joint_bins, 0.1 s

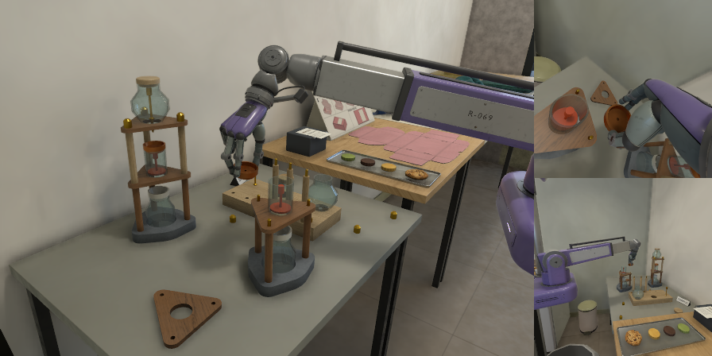R joints -7 99 150 33 -82 -64, 690 189 261, 1 0 -100, 31 95 0, 52, tips 16 14 122, 24 85 123, 6 79 123, -8 28 65, -17 31 57. Torso joints 602. Base. Camera 355 941 587, 32 -86 -40, -93 -36 2

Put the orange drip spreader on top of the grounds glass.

128 131 114 128 126 131 104 128 128 128 128 128 128 128 128 128 128 128 128 128 128 128 128 128 128 128
